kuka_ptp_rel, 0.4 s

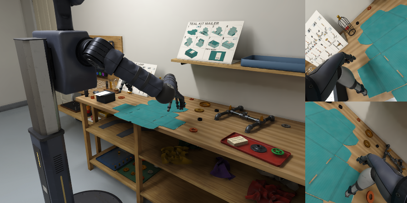R joints 45 37 -55 85 39 -68 38, 602 -219 870, -16 0 -99, 99 3 -16, 96, tips 15 -12 123, 21 106 124, 4 106 125, -13 107 122, -28 104 102. L joints 45 40 -51 93 39 -77 43, 583 227 914, -17 0 -98, -98 -3 17, 96, tips 15 12 123, 21 -106 124, 4 -106 125, -13 -107 122, -28 -104 102. Torso joints 774. Base. Camera -461 -1004 1381, 70 64 -33, 67 -74 -1

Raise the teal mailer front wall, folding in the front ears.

R: PTP_REL {A1 -0.91, A2 -1.51, A3 -0.54, A4 -3.71, A5 -0.68, A6 2.34, A7 -1.05}
L: PTP_REL {A1 -3.44, A2 -4.03, A3 -1.94, A4 -8.07, A5 -4.21, A6 7.68, A7 -0.62}
